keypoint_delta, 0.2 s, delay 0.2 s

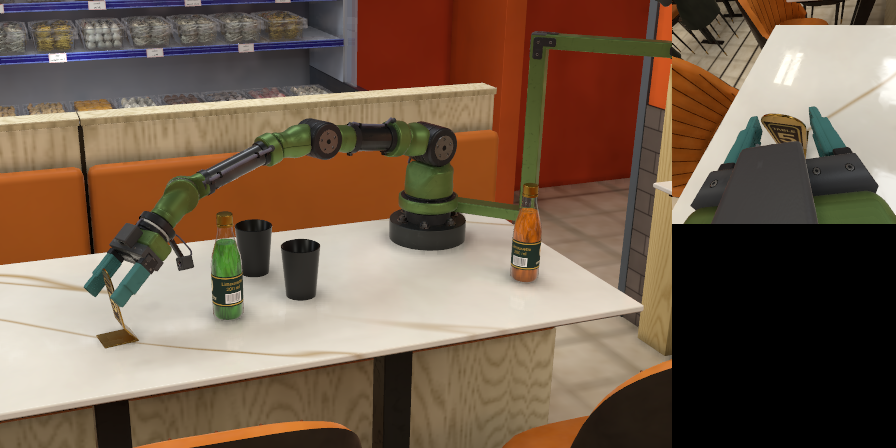R -387 635 1441, -52 60 -61, -73 6 68, 69. Camera 1477, 0 33 94, 100 0 0

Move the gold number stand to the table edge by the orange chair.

R500500500494502506506500495
